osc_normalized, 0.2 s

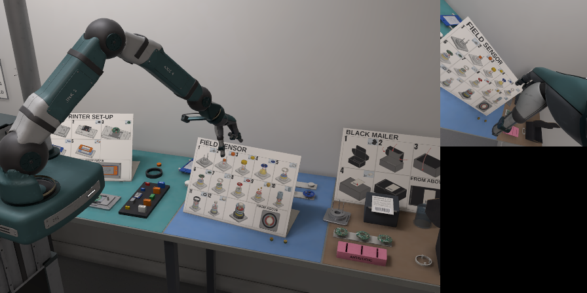R 356 581 1160, 28 0 -96, 13 99 4, 72, tips 16 -12 123, 15 106 124, 6 44 74. Base. Camera 902 -716 1835, -37 82 -43, 91 41 -1

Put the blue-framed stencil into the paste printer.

[0.000, 0.000, 0.000, 0.000, 0.000, 0.000, -0.50, 0.000, 0.000, 0.000, 0.000, 0.000, 0.000, 0.000, 0.000, 0.000, 0.094, 0.001, 0.048]
